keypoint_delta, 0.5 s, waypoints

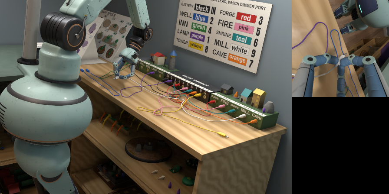R -80 478 1539, -39 82 -41, -91 -28 30, 8, tips 0 -14 133, 7 4 130, -11 8 133. Base. Camera 539, 4 34 94, 99 -11 0

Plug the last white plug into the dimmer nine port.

R513438475561517516577536519t500505497i498499499m505494496
